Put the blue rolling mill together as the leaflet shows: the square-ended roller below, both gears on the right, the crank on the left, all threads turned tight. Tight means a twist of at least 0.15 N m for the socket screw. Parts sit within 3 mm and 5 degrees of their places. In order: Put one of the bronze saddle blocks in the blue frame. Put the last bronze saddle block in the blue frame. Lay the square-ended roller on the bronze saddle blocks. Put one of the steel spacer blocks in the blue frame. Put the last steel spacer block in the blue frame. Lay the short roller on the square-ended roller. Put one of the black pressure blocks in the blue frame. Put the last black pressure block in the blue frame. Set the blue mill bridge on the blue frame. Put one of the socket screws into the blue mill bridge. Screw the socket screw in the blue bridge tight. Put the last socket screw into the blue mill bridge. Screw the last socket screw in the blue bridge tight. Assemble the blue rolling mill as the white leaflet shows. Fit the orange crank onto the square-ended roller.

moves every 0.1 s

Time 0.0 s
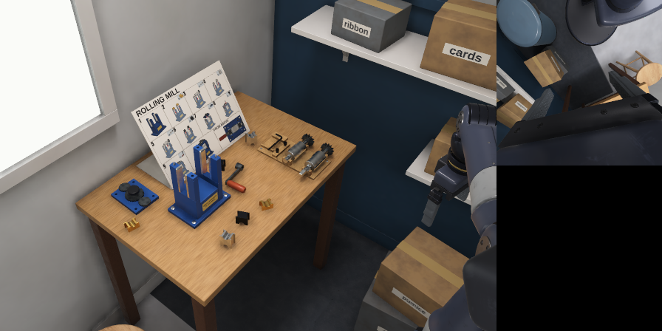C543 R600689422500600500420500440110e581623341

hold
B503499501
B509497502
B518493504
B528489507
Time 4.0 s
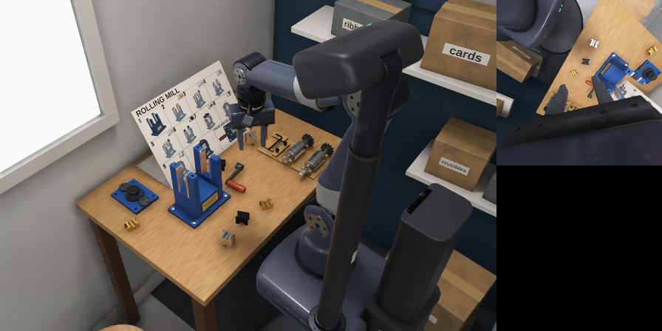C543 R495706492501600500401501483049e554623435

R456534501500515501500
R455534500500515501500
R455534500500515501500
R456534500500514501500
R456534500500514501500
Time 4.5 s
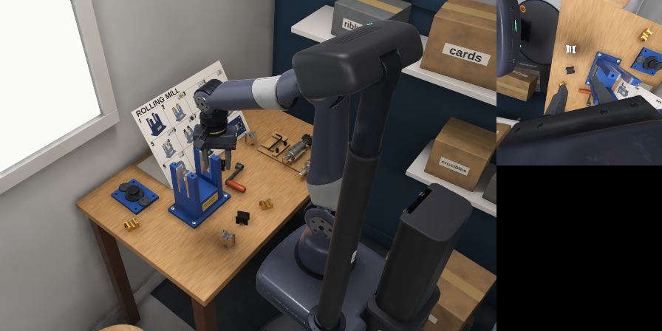C543 R471725492501600500401501511049e534624451

R455535501501515501500
R456534501501515501500
R457534500500515501500
R456534500500515501500
R456534501500515501500
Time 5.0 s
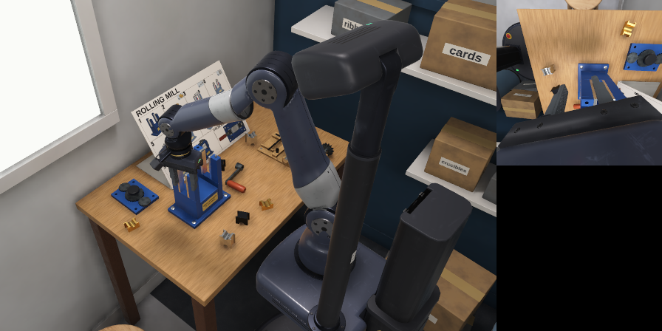C543 R446743492501600500408501538049e509633461

R457534500500515501500
R456535500500515501500
R456534501500514501500
R457534500501514501500
R457534500501515501500
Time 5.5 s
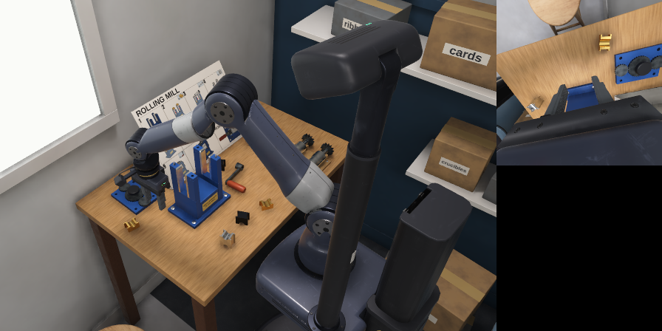C543 R422762491501600500422501562049e486649467

R456534500500515501500
R458533501500514501500
R465531501500512501500
R473527501500510501500
R483520501500506501500
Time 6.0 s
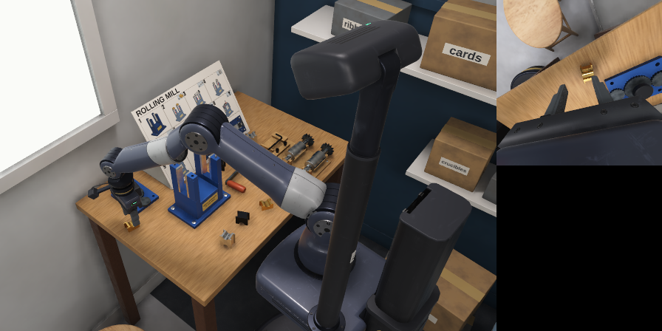C543 R403778491501600500438501578049e470671469

R492514500500503501500
R498506500
hold
hold
R501499501
hold
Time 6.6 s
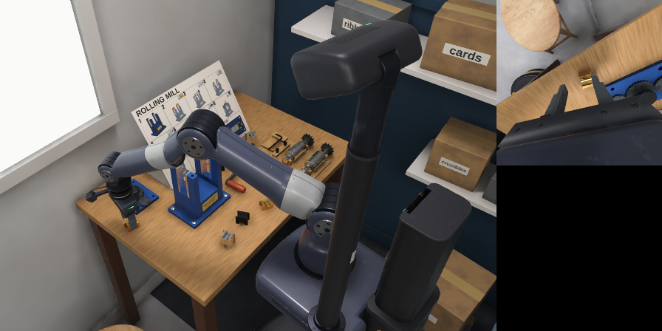C543 R402781491500600500439501579049e468675469

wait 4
R502498500
hold
R502498500
hold
hold
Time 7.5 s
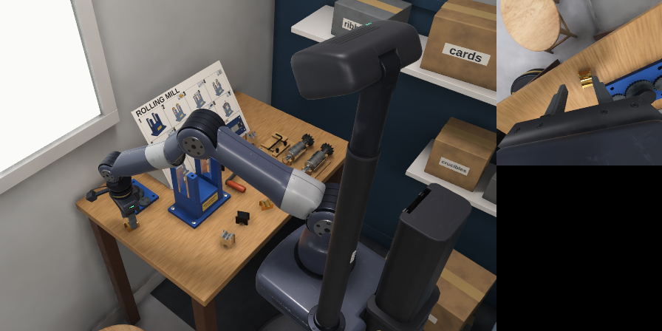C543 R402781491500600500439501579049e468675469

R498503503
R496508506
R496512506
R497513504
R499511502
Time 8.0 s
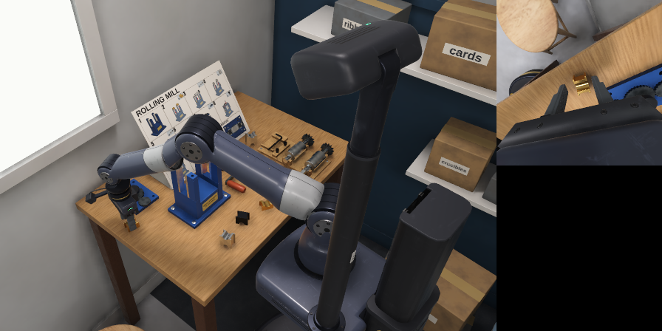C543 R400786494501600499439501579049e466680471

R500507501
hold
hold
R501499500500499501466
hold
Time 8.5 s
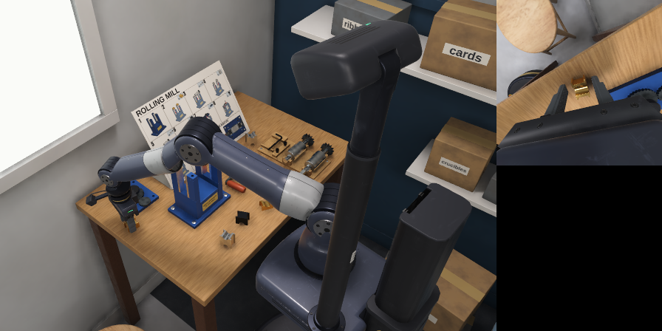C543 R399788494500600500438500579048e466682471

R502499500500500500500
hold
hold
hold
hold
hold
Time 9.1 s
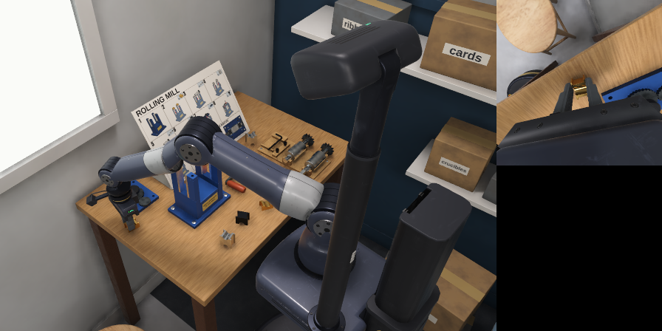C543 R399788494500600500438500579027e466682471

R501488500
R502476501500499500500
R506465502500493500500
R512462503500487500500
R515466504500484500500
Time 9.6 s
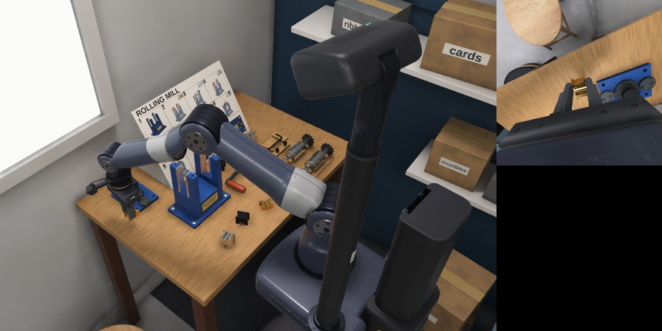C543 R403773495500600500429500570027e470672470

R516473505500482500500
R516476505500481500500
R516477504500482500500
R516476504500482500500
R516476505500481500500
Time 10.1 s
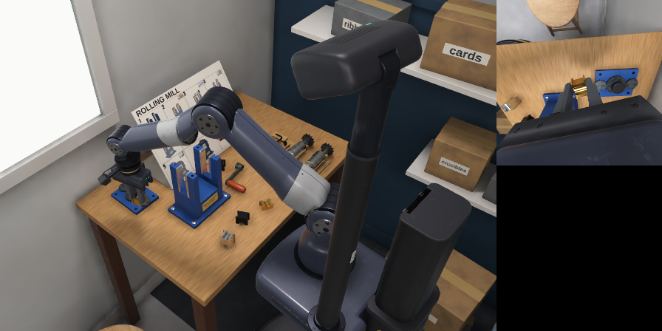C543 R411760497499600500409500541027e478660470

R516477505500481500500
R516477504500482500500
R517476504500482499500
R517476505500481499500
R516477505500482500500
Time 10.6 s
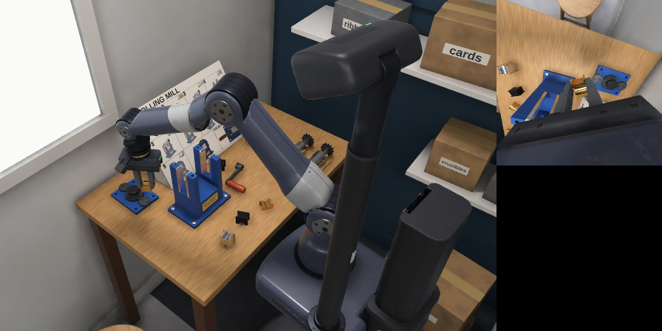C543 R419748500500600500400500506027e486651470

R516477504500482500500
R516477504500482500500
R516477505500481500500
R517478505500481500500
R518479504500482500500
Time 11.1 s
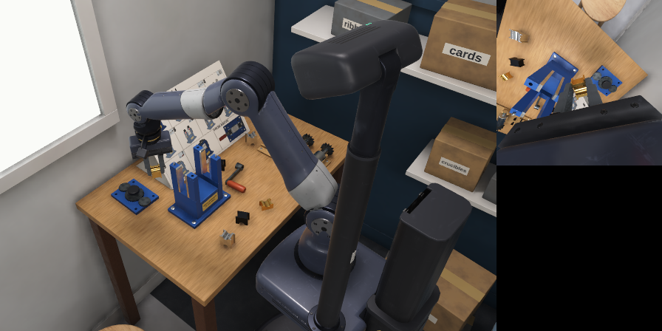C543 R428736502500600500404500471027e495643468

R519481505500482500500
R519482506500481500500
R520485506500481500500
R521488506500482500500
R524492506500482499500
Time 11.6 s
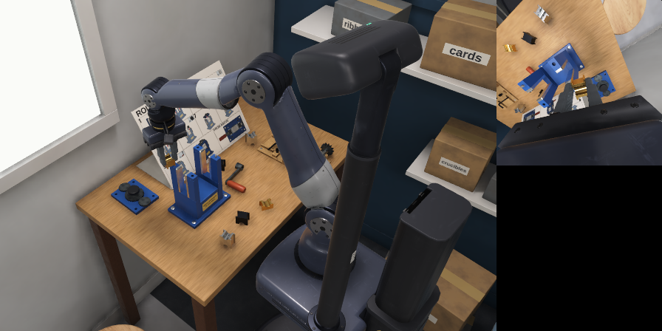C543 R438729506500600500421500439027e504636467

R525496506500482499500
R522502506500485500500
R518507505500488500500
R512509503500492500500
R506510502500496500500
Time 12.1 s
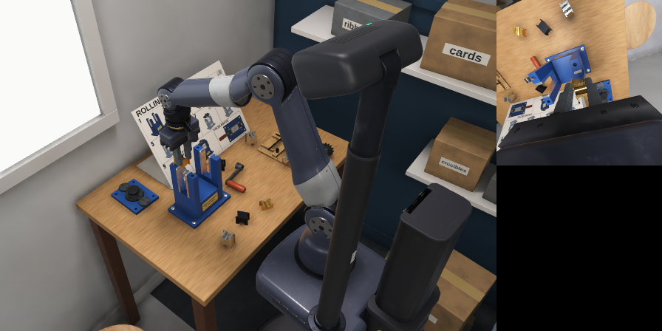C543 R447732508500600500437500423027e510634467

R503506501
hold
hold
hold
hold
R500506499
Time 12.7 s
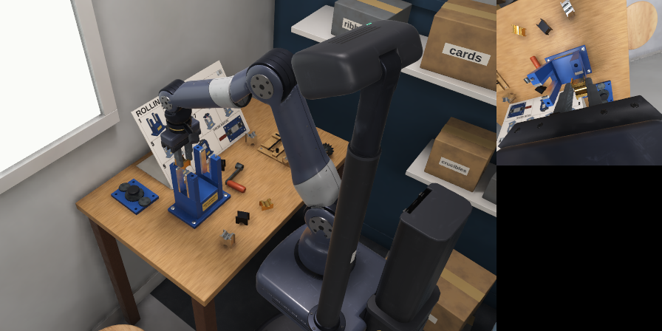C543 R448733508500600500437500422027e509634467

R500512499500500501500
R500514499
R501514499
R501519499
R501524499
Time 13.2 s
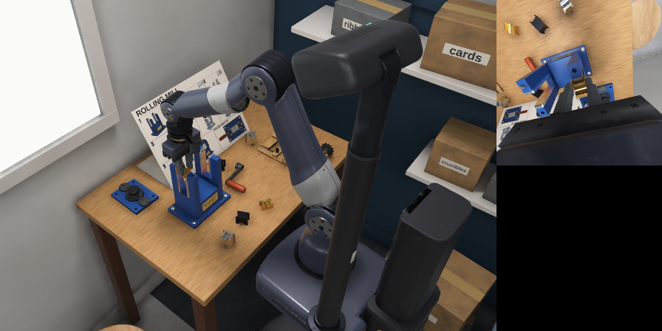C543 R447743508499600500437500422027e506636469

R502530499500499500500
R502533499
R501533499
R502530499
R502522499
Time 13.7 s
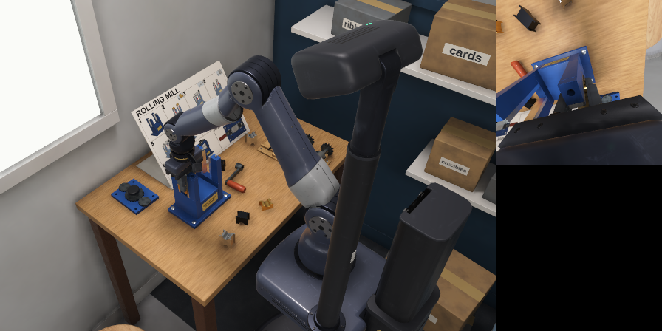C543 R447760508499600501437500422027e499643474

R502513499
R502506499
hold
hold
hold
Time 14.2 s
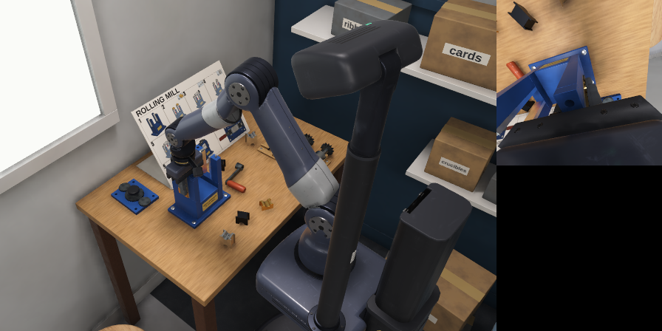C543 R447763508499600501437500422027e497644475

R502499499499500500510
R502499499499500500507
hold
hold
R501493500
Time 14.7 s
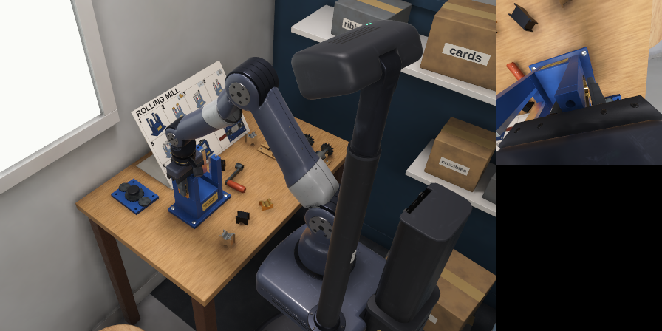C543 R447763508499600500437499422034e497644475

R501482500
R500468500
R500456500
R505450500500499500500
R513451501500496499500
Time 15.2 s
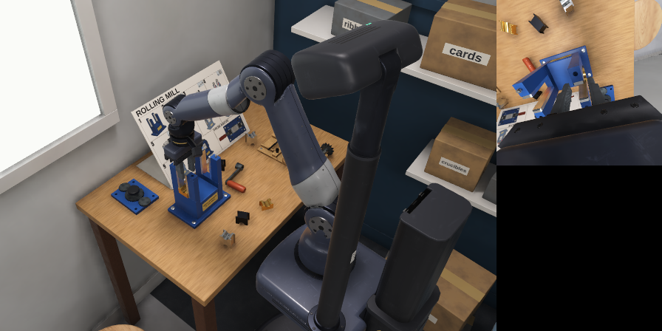C543 R449742508499600500439499421034e506637470

R526463504500492499515
R542481506500486500500
R553495507500482500500
R555501507500481500500
R552508507500481499500
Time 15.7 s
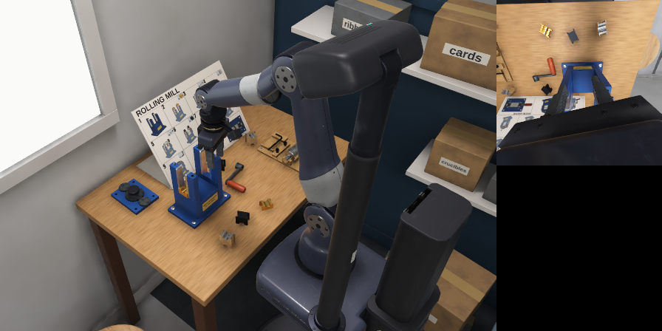C543 R473735511499600500464500407049e522628464

R547516507500481499500
R542525506500481499500
R538534505500481500500
R534540504500481500500
R532544504500481499500
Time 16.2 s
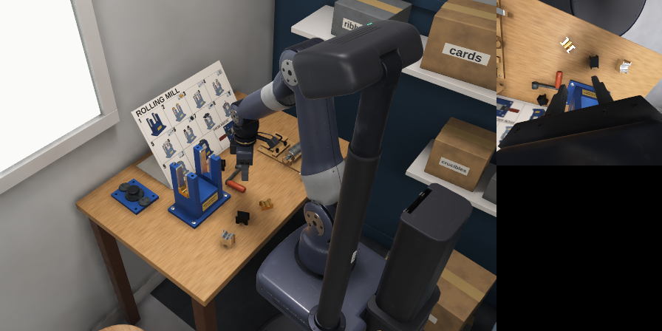C543 R494753514499600499500499400049e526629469

R531545504501482499500
R530544504501482500500
R528541503500483500500
R522535502500487500500
R516527501500491500500
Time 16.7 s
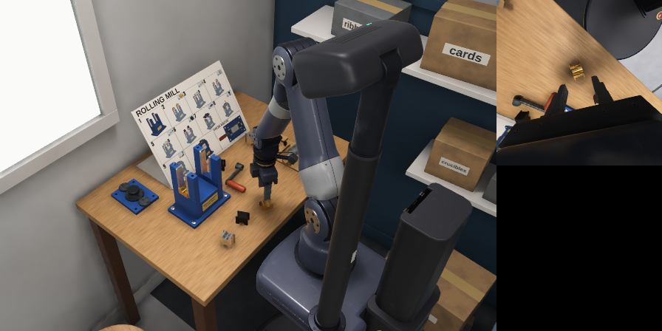C543 R508775516499600499529500404049e523638487

R509519501500495499500
R504510500501498499500
R501503500501499500500
hold
R500500500
hold
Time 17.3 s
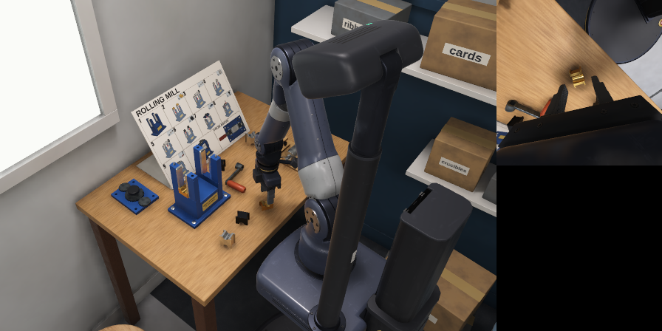C543 R510779517500600500532500405049e522641492

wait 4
R500500500
hold
hold
hold
R499506501
R499513502
R499517501
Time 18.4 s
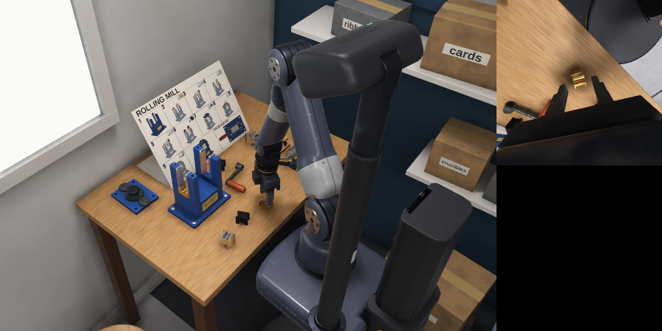C543 R509782517500600500532500405049e521643494

R500517501
R500513501
R501508500
hold
hold
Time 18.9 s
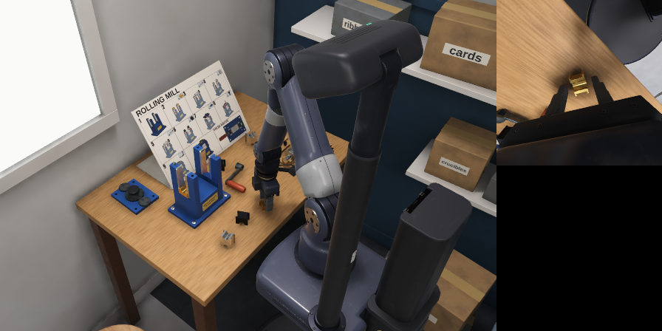C543 R509788518500600500532500405049e518648499

R500500500500500500466
R500500500
hold
hold
hold
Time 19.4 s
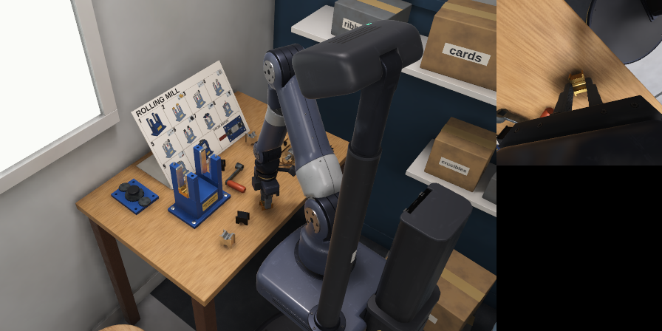C543 R509788518500600500532500405027e518648499

hold
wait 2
R500488499
R499475500
R494463502500504500500
R487455503500509500500
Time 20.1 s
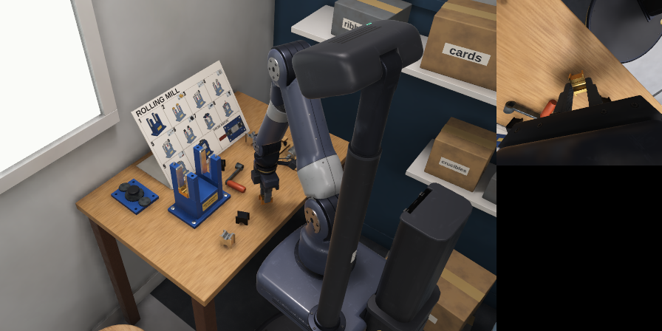C543 R508779518500600500530500405027e521641492

R480451505500514500500
R476453506500517500500
R474454508500519500500
R473454508500519501500
R473453507500518501500
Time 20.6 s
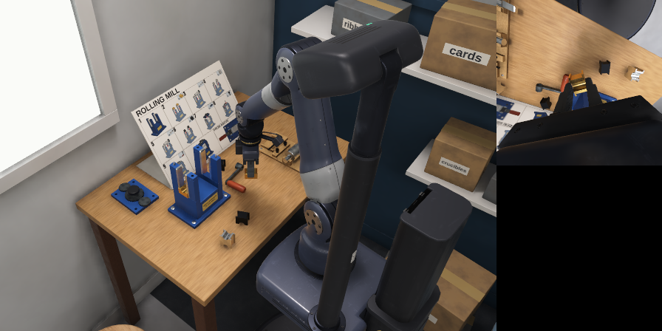C543 R495753521500600500499500400027e525631475

R474453507500518500500
R474454507500518500500
R473456507500518501500
R471462508500519501500
R470471508500519500500
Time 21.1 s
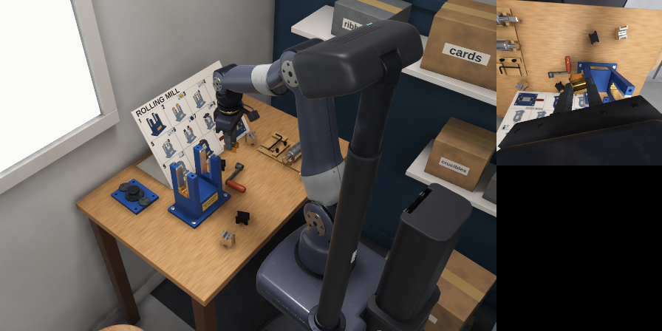C543 R479729525499600500464500407027e526629468

R467487509500518500500
R465502510500518501500
R469516508500514501500
R477523506500510500500
R487520503500506500500
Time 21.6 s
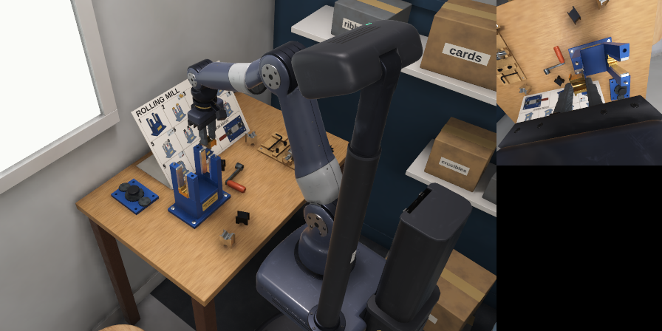C543 R463731529500600500439500421027e515635475

R496513501
R500506500
hold
hold
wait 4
R502499499
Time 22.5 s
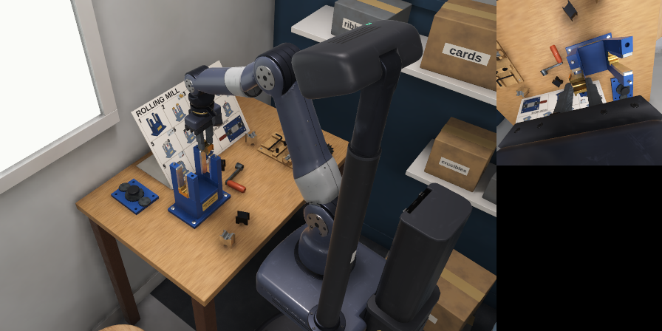C543 R461735530500600500438500422027e513636477

hold
hold
hold
R501504500500500501500
R502509500
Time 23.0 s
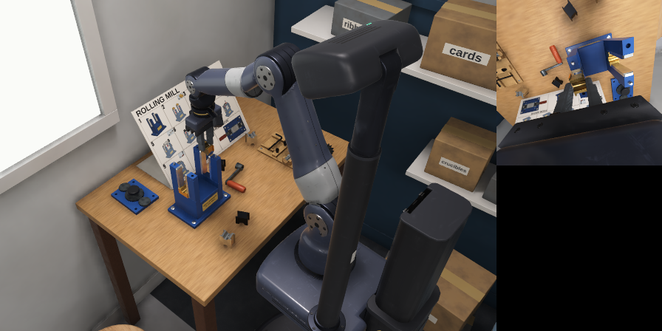C543 R462737530499600500438499422027e513636477

R502512500501500501500
R501514500
R501520499
R502526499
R502530498
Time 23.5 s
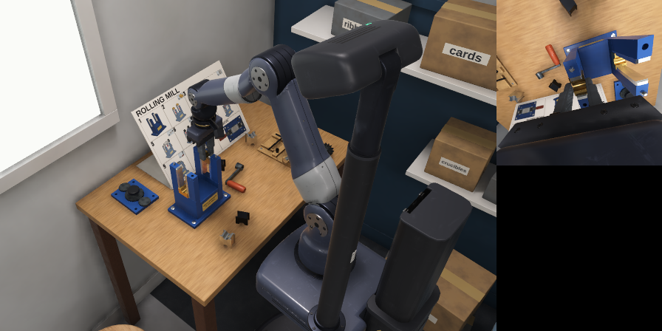C543 R462748530498600501438500422027e510639480

R502532498
R502531498
R503527498
R503519498
R503512498
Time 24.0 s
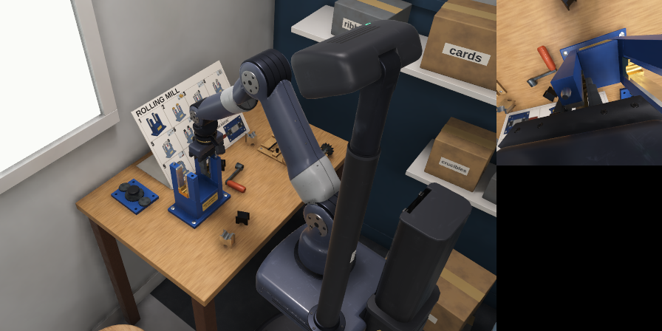C543 R461762530498600501438500422027e505644485

R503505498
hold
hold
R503501498499500499510
R503501498499500499507
hold
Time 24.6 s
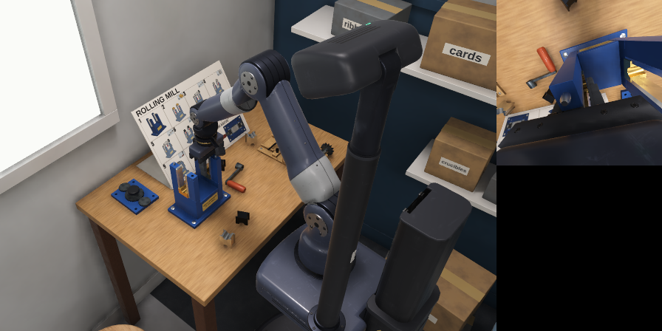C543 R462763530499600501438500422034e505645486

hold
R500497500
R500488500
R501477500
R501463500
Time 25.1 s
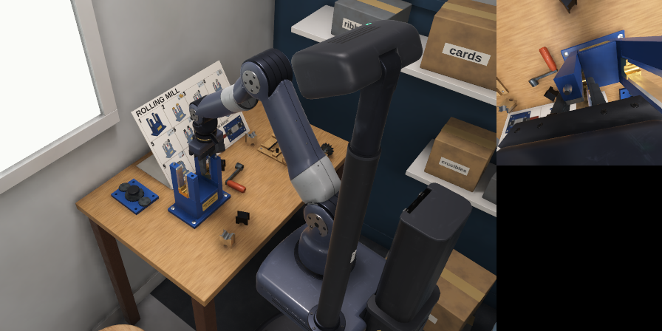C543 R462758530499600501438500422034e506643484

R502453500500501500500
R506450502500503500500
R514454505500506500532
R526471510500511500500
R537488514499516500500
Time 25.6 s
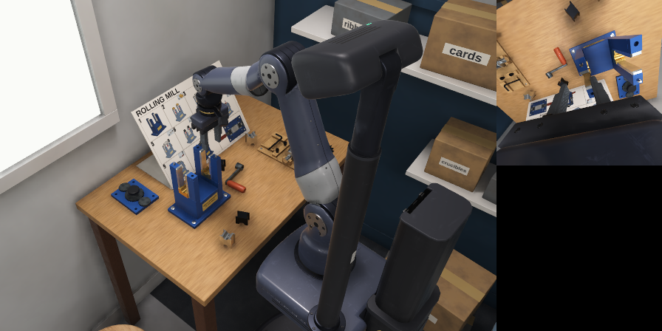C543 R468735532498600501430500428048e517634476

R541499516499518500500
R541502515500519500500
R541506515500519500500
R540509515500518499500
R539512514500518499500
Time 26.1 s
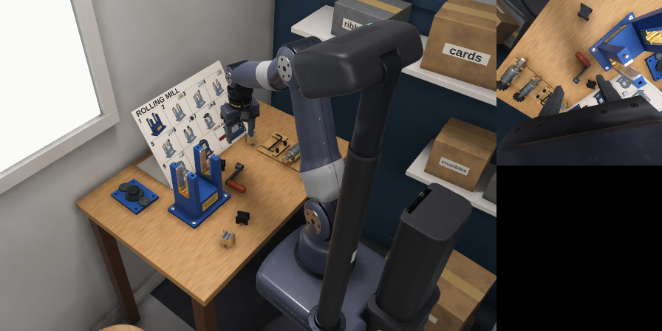C543 R490737541499600500410499457066e526633479

R538515514500519500500
R538517514500519500500
R538517514500518499500
R537517514500518499500
R538518514500519500500
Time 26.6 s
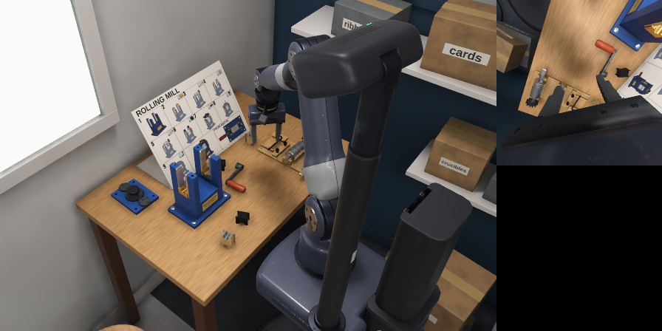C543 R511746549499600500400499491066e532635486

R538518514500519500500
R538518514500518499500
R538518514500518499500
R538518514500519499500
R537517514500519500500
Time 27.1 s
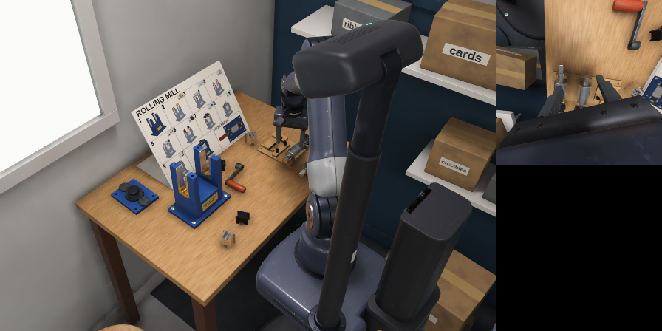C543 R531757557500600500404500527066e540640496

R537517514500518500500
R538518514500518499500
R536517514501518499500
R531517512501516499500
R525516509500512500500
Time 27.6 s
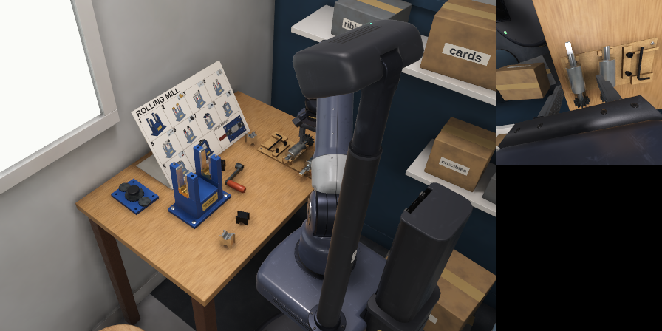C543 R551766565500600500418500557066e549648505

R516514505500508500500
R509511502
R503505501501501499500
hold
R499499499500500500500
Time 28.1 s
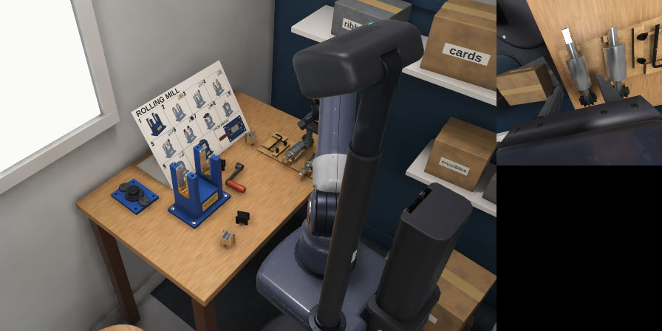C543 R556771566500600500422500563066e551651509

hold
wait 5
R499500499
hold
hold
hold
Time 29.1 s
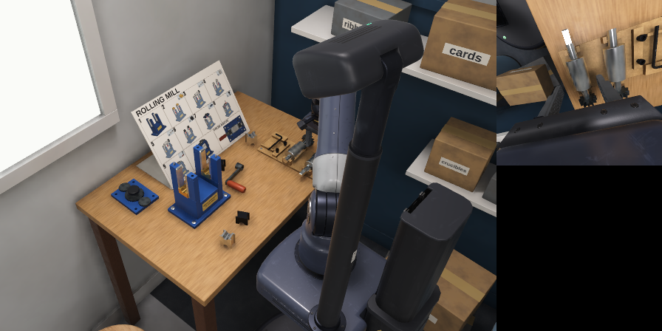C543 R555772566500600500422500563066e551651509

R500507500
R500515500
R500520501
R499522501
R499520500
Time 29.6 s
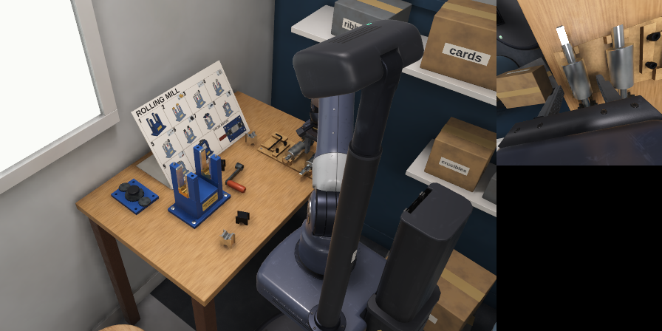C543 R555781567500600500422500563066e552656513

R500516499
R501512499
R500508499
R500504499
hold
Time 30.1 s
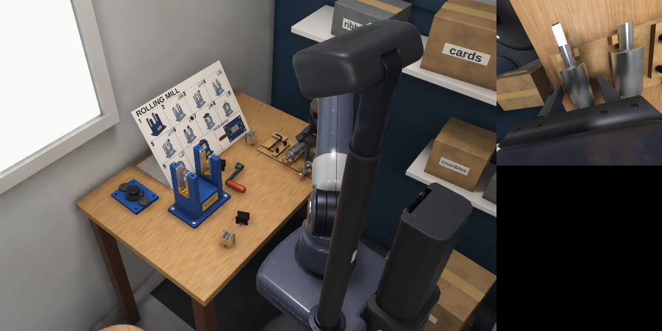C543 R555786567500600500422500563066e552660516

hold
R500499499500500500466
hold
hold
hold
